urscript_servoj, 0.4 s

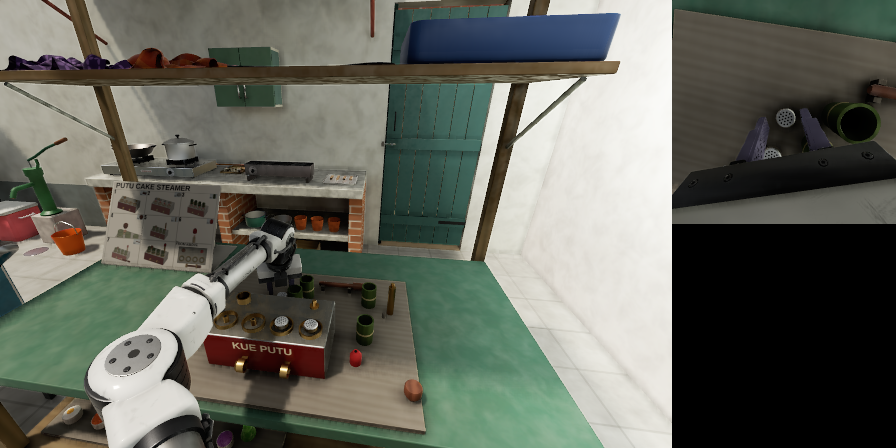R joints -71 97 90 71 -84 -76 143, 814 403 44, 28 20 -94, 57 -82 0, 45. Torso joints 533. Base. Head 20 24. Camera 257 32 539, 86 31 -41, 34 -94 0
servoj([-1.2330, 1.6880, 1.5702, 1.2385, -1.4711, -1.3285, 2.5008])
rq_move(151)
set_torso([0.533])
set_base([0.000, 0.000, 0.0000])
set_head([0.3510, 0.4213])

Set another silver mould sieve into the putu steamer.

servoj([-1.2278, 1.6646, 1.5799, 1.2324, -1.4516, -1.3113, 2.4998])
set_base([0.000, 0.000, 0.0001])
